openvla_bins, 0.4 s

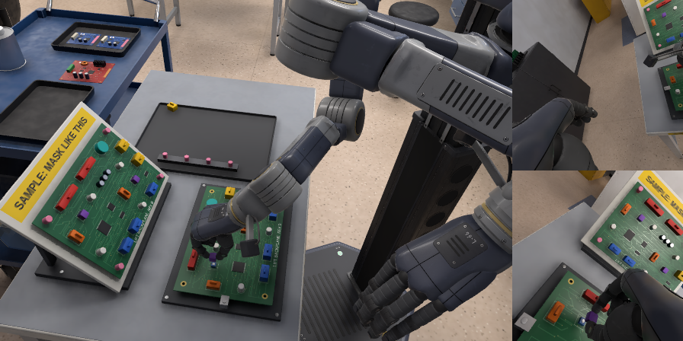R -88 170 797, -3 70 71, -99 -12 7, 4, tips 15 33 124, 16 60 125, 6 44 72, -10 40 65, -21 39 58. L 184 154 485, -3 71 70, 94 -21 26, 96, tips 15 12 123, 21 -106 124, 4 -106 125, -13 -107 122, -28 -104 102. Base. Camera 751, 4 -71 -70

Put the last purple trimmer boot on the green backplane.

128 135 132 128 129 128 3 128 128 128 128 128 128 128 128 128 128 128 128 128 128 128 128 128 128 128 128 128 255 128 128 128 128 128 128 128 128 128 128 128 128 128 128 128 128 128 128
